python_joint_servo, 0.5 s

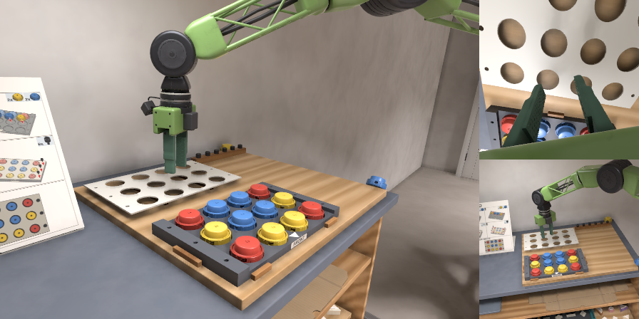R joints -3 74 42 0 63 18, 1169 54 79, 0 0 -100, -27 -96 0, 44. Torso joints 783. Base. Camera 1042 732 301, -2 -96 -28, -100 1 5
arm.servo_j([-0.048, 1.298, 0.736, 0.001, 1.105, 0.320])
arm.gripper.move(0.044)
torso.move(0.783)
base.move(0.000, 0.000, 0.000)

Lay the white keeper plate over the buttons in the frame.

arm.servo_j([-0.013, 1.376, 0.563, 0.001, 1.202, 0.648])
